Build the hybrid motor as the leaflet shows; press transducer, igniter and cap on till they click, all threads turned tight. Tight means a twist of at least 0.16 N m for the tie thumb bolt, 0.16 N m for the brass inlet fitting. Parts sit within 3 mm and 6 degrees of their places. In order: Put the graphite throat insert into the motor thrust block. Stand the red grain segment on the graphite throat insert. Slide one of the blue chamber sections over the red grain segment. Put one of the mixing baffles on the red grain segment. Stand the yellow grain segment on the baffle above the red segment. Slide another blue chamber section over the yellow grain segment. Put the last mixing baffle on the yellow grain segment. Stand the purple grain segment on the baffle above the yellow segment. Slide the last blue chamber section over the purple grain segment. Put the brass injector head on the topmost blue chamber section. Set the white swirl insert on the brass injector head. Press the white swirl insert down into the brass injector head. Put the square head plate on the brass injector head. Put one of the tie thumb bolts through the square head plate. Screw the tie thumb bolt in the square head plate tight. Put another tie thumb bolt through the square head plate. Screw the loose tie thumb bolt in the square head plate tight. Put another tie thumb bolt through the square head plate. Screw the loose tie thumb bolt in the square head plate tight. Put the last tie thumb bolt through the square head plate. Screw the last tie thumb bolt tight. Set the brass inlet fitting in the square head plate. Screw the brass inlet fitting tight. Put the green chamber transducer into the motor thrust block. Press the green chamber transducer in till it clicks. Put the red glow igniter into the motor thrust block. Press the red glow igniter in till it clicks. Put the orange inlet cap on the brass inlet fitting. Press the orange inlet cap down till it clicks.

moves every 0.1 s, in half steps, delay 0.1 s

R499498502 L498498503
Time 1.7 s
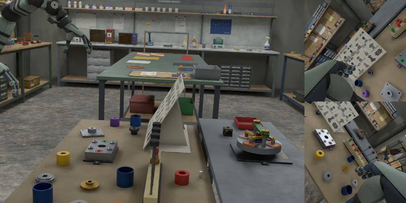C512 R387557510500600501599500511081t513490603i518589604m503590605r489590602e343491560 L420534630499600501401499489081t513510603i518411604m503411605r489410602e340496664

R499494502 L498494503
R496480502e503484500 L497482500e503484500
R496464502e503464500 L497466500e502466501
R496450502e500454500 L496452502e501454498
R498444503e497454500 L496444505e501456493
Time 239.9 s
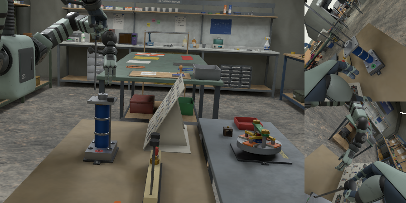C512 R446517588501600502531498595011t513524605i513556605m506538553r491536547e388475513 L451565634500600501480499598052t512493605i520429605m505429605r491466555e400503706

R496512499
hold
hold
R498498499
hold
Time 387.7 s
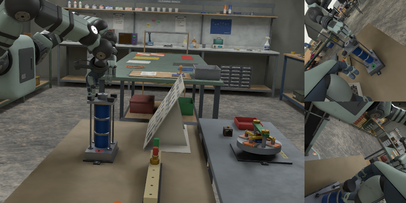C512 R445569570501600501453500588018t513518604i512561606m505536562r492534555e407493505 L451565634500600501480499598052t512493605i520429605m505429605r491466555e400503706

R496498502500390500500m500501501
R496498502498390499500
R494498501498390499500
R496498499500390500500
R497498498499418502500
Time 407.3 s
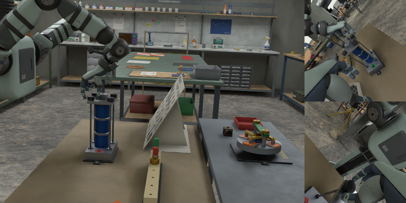C512 R445569571500600501400500495019t513518605i512561605m506536562r492534555e413484544 L451565634500600501480499598052t512493605i520429605m505429605r491466555e400504706

hold
R499500494501498498500
hold
R496500499
hold
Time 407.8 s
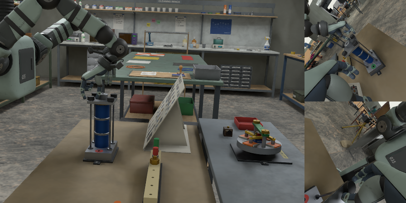C512 R445569570500600501402500479019t513518605i512561605m506536562r492534555e410483554 L451565634500600501480499598052t512493605i520429605m505429605r491466555e400503706

Rt500503500i500497500
R498500499500504500500t500506500i500495500
R500500500500506500500i500495500
R498500499500508500500t500501500i501495500
R497498498500508500500i501495500
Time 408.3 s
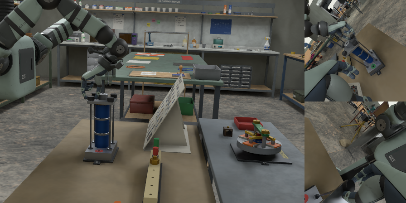C512 R445569571500600501402500482013t513521605i512557605m506536562r492534555e411483554 L451565634500600501480499598052t512493605i520429605m505429605r491466555e400504706

R497498498500508500500t501510497i502490497
R498500499500518500500t502524492i503479492m500500498r500500498
R500500497500552500500t504535484i505470484m500500497
R500498497501584498500i506470484r500500497e516514396
R498498496501596498500t504534484i506469484m500500497
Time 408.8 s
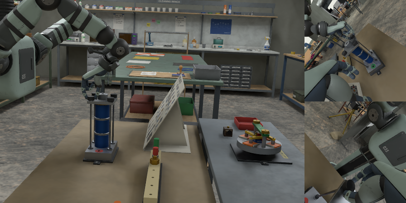C512 R445569571500600500401500511010t512523604i513554605m506537560r492534553e413484546 L451565635500600501480499598052t512493605i520429605m505429605r491466555e400504706

R497498498502600501500t505533485m500500497r500500498
R497498498502600501500r500500498
R497498498501602498500t507533484m500500497r500500498
R497498498500600500500
R497498498500600500500t508533484m500500498r500501498
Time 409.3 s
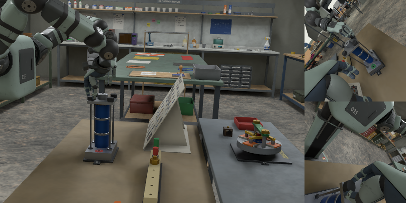C512 R445569571501600501448500585010t510524604i514554605m506537556r492534550e409487516 L451565634500600501480499598052t512493605i520429605m505429605r491466555e400504706

R496498499500600500500e456512430
R496498499500600500500t509533484m500501498r500501498
R496500499500600500500
R496498499498586499500
R496498499500550497500r500501499e485492496
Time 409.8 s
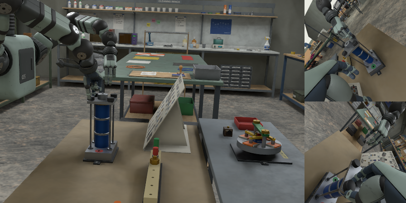C512 R445569571500600501535499594010t511524604i513555605m506538553r491535548e397489500 L451565634500600501480499598052t512493605i520429605m505429605r491466555e400504706

hold
R496498499500502500500
hold
hold
R494498501500510500500
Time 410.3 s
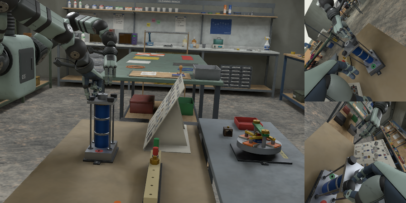C512 R445569571501600501549499587010t512524604i513555605m506538553r491536547e395488499 L451565634499600501480499598052t512493605i520429605m505429605r491466555e400504706

R494500501500522500500
R493500502500526500500
R493498502499526502500
R494498501499526502500
R494500501500528500500
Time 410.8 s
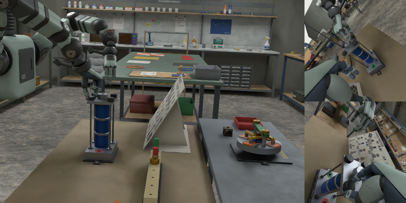C512 R445569571500600501565499576010t512524604i513555605m506538553r491536547e394485501 L451565634500600501480499598052t512493605i520429605m505429605r491466555e400504706

R494498501498528499500
R494498501498528499500t509533484i506469484
R494500501500526500500
R494500501500526500500
R493498502500528500500
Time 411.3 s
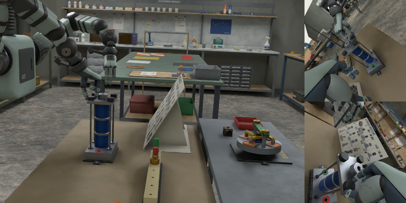C512 R445569571501600501581499559010t513524604i513555605m506538553r491536547e393481506 L451565634500600501480499598052t512493605i520429605m505429605r491466555e400504706

R495500503499528502500
R496500502499528502500
R494498501500526500500
R494498501500520500500
R496500502500514500500
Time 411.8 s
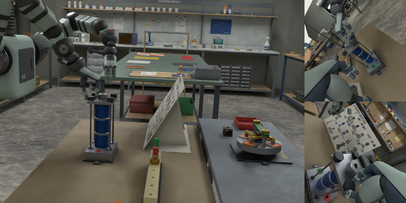C512 R445569571500600501593499536010t511524604i513555605m506538553r491536547e392476515 L451565634500600501480499598052t512493605i520429605m505429605r491466555e400504706

R494500501500512500500
R494498501500510500500
R497500500499510502500
R497498500500498500500
hold
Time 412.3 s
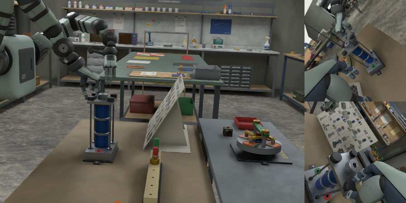C512 R445569571500600501596500528010t510524604i513555605m506538553r491536547e392474520 L451565634500600501480499598052t512493605i520429605m505429605r491466555e400504706

Rt512533484
hold
hold
R497498500500506500500
R497498500500510500500
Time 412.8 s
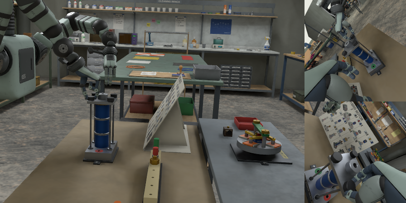C512 R445569571500600501595499530010t511524604i513555605m506538553r491536547e392474519 L451565634500600501480499598052t512493605i520429605m505429605r491466555e400504706

R497498500500512500500
R497498500500512500500
hold
Rt513533484
hold
